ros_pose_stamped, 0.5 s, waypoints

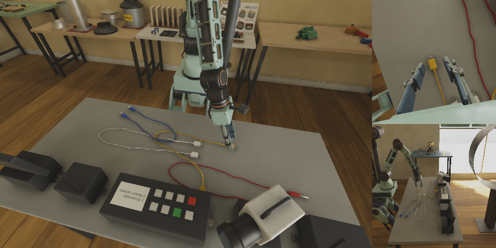R 362 211 861, 4 37 -93, 99 -12 0, 51. Base. Camera 828 125 1398, -68 -15 -72, -22 98 0
pose: {position: {x: 0.3623, y: 0.2109, z: 0.8614}, orientation: {x: -0.735, y: -0.650, z: -0.141, w: 0.128}}
gripper: {position: 0.0509}
base: {forward: 0.0000, left: 0.0000, turn_left: 0.000}

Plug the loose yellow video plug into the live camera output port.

pose: {position: {x: 0.3562, y: 0.2128, z: 0.8526}, orientation: {x: -0.727, y: -0.659, z: -0.138, w: 0.133}}
base: {forward: -0.0002, left: 0.0001, turn_left: 0.000}
